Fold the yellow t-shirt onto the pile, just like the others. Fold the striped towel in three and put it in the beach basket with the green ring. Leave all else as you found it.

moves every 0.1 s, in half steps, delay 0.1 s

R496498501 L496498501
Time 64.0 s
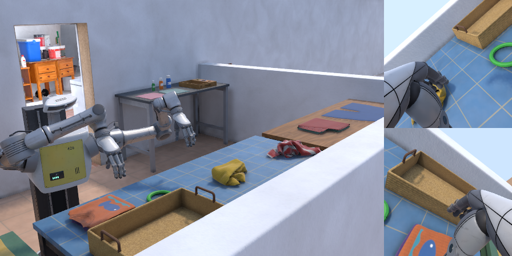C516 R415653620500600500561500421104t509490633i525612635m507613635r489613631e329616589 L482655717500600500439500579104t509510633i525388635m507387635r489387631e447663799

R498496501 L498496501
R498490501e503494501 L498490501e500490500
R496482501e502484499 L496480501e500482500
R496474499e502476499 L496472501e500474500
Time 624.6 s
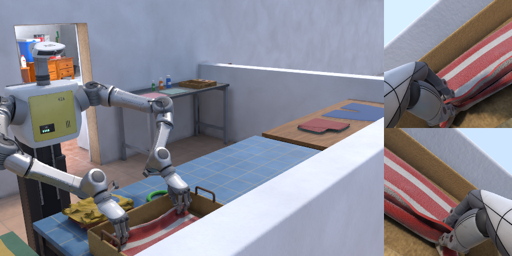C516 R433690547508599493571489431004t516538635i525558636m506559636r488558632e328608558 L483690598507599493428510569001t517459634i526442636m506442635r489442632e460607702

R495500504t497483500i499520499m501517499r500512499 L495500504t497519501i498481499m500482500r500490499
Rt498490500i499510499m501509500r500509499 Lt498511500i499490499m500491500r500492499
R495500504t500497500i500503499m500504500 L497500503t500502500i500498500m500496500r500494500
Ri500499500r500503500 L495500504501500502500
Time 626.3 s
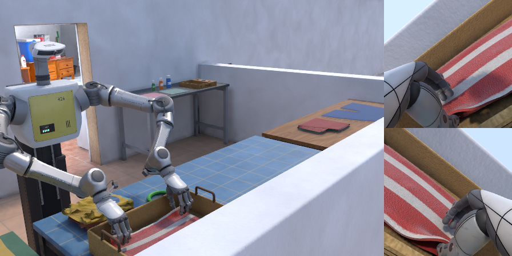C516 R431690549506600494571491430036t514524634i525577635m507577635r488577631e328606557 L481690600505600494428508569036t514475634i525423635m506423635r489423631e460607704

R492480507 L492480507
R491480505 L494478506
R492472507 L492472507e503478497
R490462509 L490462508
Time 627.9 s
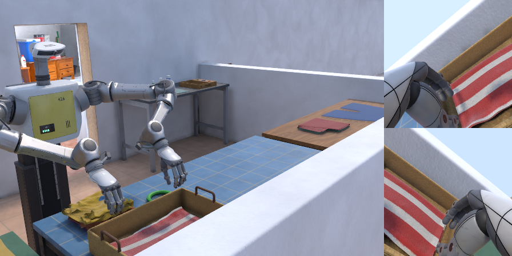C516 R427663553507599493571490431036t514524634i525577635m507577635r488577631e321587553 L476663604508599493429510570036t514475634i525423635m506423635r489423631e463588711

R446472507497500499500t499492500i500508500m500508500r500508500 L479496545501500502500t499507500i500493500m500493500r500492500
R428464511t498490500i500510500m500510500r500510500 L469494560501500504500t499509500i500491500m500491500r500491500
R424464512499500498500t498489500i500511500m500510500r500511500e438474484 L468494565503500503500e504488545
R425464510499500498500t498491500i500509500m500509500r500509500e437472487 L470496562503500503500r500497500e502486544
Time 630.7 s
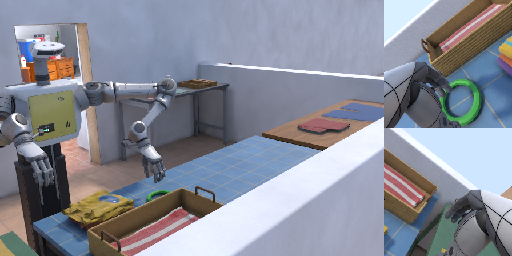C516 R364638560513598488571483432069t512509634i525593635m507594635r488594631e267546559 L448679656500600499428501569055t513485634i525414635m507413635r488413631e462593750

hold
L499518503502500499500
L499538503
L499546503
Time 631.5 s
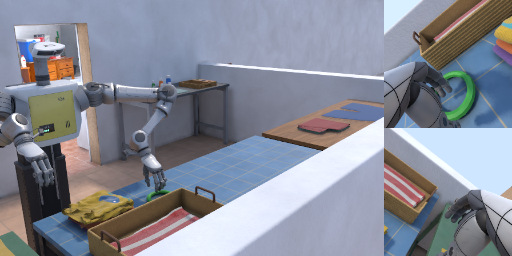C516 R364638560512598488571483432069t512509634i525593635m507594635r488594631e267546559 L448692656500600501429500570055t513485634i525414635m507413635r488413631e462600747

L499526503
L499520503
L499518503
L498512501
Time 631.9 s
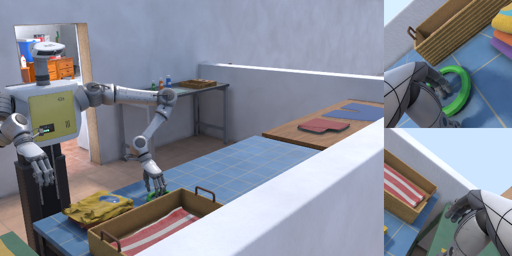C516 R364638560512598488571483432069t512509634i525593635m507594635r488594631e267546559 L448697657500600501428500570055t513485634i525414635m507413635r488413631e461605747

hold
hold
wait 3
L500498500
hold
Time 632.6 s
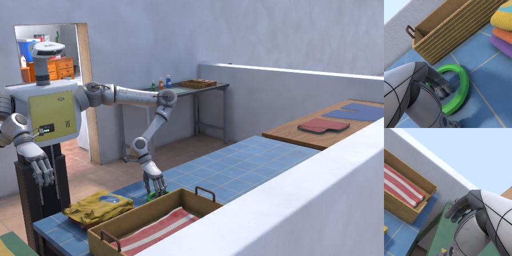C516 R364638560512598488571483432069t512509634i525593635m507594635r488594631e267546559 L448699656500600500428500570055t513485634i525414635m507413635r488413631e461606746

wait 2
Lt501496500i500504500m500503500r500504500
Lt501494500i500505500m500505500r500505500
L498498501i500505500r500505500
Lt501496500i500505500m500505500r500505500
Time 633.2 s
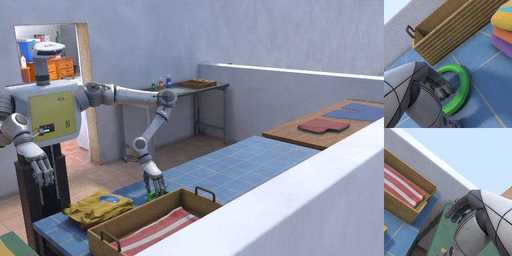C516 R364638560512598488571483432069t512509634i525593635m507594635r488594631e267546559 L448699656500600500428500570049t513482634i525417636m507416635r488416631e461606746

Lt501496500i500505500m500505500r500505500
Lt501496500i500505500m500505500r500505500
Lt501496500i500505500m500505500r500505500
Lt501496500i500505500m500505500r500505500
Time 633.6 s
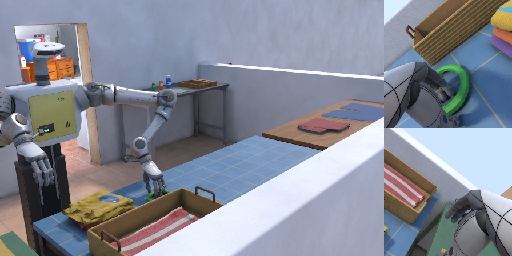C516 R364638560512598488571483432069t512509634i525593635m507594635r488594631e267546559 L448699656500600500428500570038t514477634i525423636m506422635r489422631e461606746

Lt501496500i500505500m500505500r500505500
Lt501496500i500505500m500505500r500505500
Lt501496500i500506500m500505500r500505500
Lt501496500i500506500m500505500r500500499
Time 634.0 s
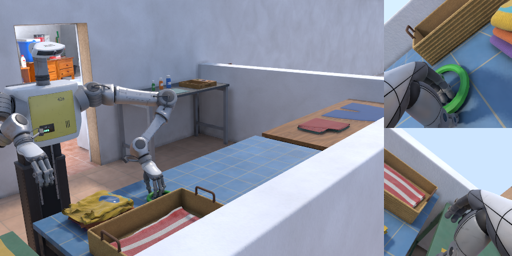C516 R364638560512598488571483432069t512509634i525593635m507594635r488594631e267546559 L448699656500600500428500570027t515472634i525429636m506428635r489428632e461606746

Lt501496500i500506500m500505500r500499500
Lt500501500i500501500m500505500
Lt500501500m500505500
Lt501489498i499507498m500501499r500502499
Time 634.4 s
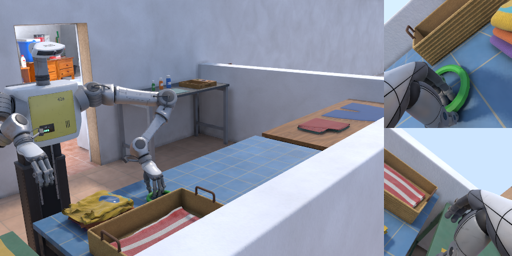C516 R364638560512598488571483432069t512509634i525593635m507594635r488594631e267546559 L448699656500600500428500570021t515470635i525433636m506434636r489428632e461606746

Lt502479494i498512496m500503498r500503499
Lt502478494
Lt502480494i498512496m500505498
Lt502481495
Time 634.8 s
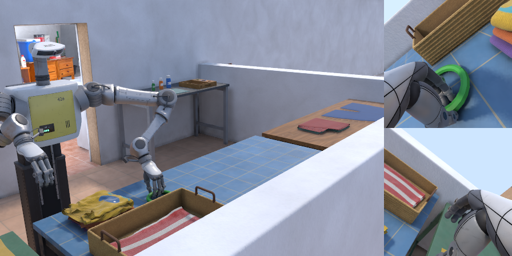C516 R364638560512598488571483432069t512509634i525593635m507594635r488594631e267546559 L448699656500600500428500570018t515468634i525435636m507434635r489430631e461606746

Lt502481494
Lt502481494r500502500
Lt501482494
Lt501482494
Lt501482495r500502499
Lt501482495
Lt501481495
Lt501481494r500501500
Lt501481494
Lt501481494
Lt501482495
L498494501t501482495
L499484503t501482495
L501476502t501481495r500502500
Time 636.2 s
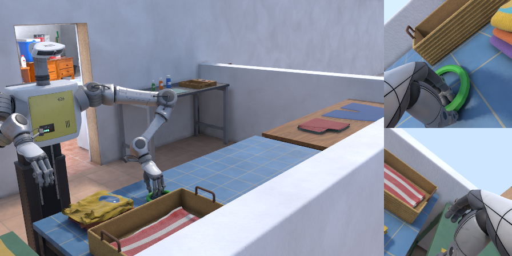C516 R364638560512598488571483432069t512509634i525593635m507594635r488594631e267546559 L448698656500600501428500570018t515468634i524435636m507434635r489430631e461606746

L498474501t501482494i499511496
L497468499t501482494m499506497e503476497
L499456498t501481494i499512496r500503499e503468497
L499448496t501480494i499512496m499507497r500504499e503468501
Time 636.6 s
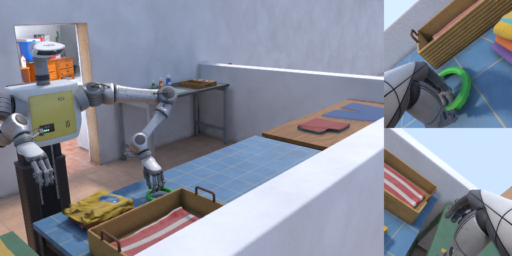C516 R364637560512598488571483432069t512509634i525593635m507594635r488594631e267546559 L449692656500600500428500570015t516466634i524437635m507434635r489431631e462602747

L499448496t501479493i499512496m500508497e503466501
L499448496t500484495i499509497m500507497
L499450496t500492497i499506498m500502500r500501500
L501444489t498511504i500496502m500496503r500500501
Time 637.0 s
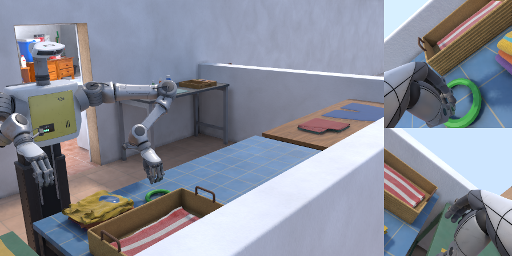C516 R363638560512598488571483432069t512509634i525593635m507594635r488594631e267546559 L449681655500600500428500570000t518454630i524443633m506442632r489434631e462595748

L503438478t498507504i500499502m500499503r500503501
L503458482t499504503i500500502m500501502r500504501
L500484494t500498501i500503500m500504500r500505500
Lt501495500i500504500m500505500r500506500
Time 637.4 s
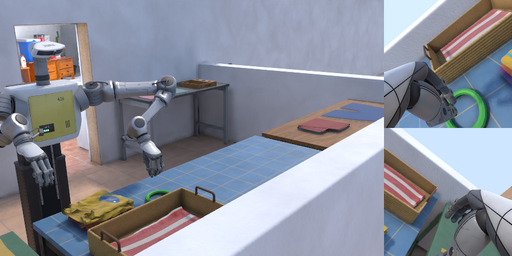C516 R363638560512598488571483432069t512509634i525593635m507594635r488594631e267546559 L449672652500600500428500570003t517460634i524442636m506441635r489437632e462589747

Lt501496500r500506500
Lt500502501i502494502m500500501r500504500
Lt496523503i505467502m501480503r500492502
Lt491555497i504438493m502445499r499463502
